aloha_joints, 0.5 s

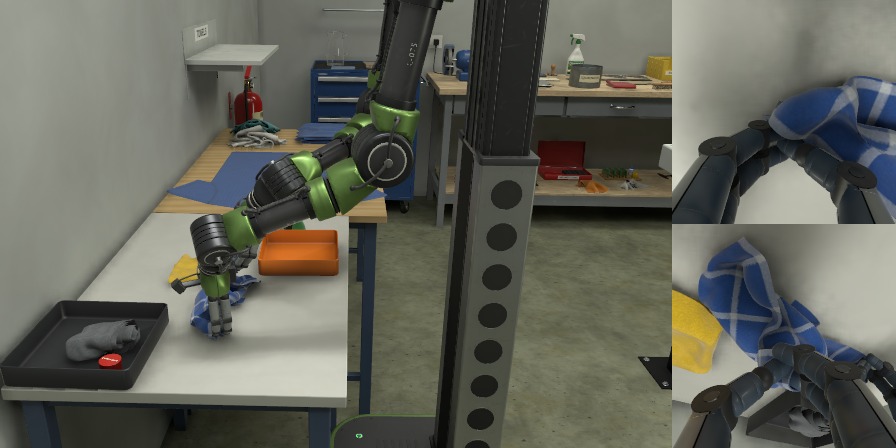R joints -48 2 77 -49 -74 -60, 451 44 87, 33 19 -93, -60 80 -5, 0, tips 0 -3 144, 12 -1 146, -12 3 147. L joints 7 4 66 41 -70 87, 458 202 16, -5 1 -100, 31 -95 -3, 0, tips 0 3 143, 12 -1 145, -12 -1 146. Torso joints 825. Base. Camera 221 1305 686, 0 -93 -37, -100 -1 1
[0.123, 0.064, 1.154, 0.717, -1.215, 1.519, 0.00, 0.000, 0.003, 0.143, 0.012, -0.001, 0.145, -0.012, -0.001, 0.146, -0.831, 0.029, 1.350, -0.849, -1.284, -1.041, 0.00, 0.000, -0.003, 0.144, 0.012, -0.001, 0.146, -0.012, 0.003, 0.147, 0.825, 0.000, 0.000, 0.000]

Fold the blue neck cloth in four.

[0.123, 0.041, 1.226, 0.706, -1.255, 1.554, 0.00, 0.000, -0.013, 0.133, 0.012, 0.011, 0.139, -0.012, 0.014, 0.138, -0.832, 0.027, 1.353, -0.849, -1.285, -1.041, 0.00, 0.000, 0.015, 0.133, 0.012, -0.016, 0.137, -0.012, -0.016, 0.137, 0.824, 0.000, 0.000, 0.000]
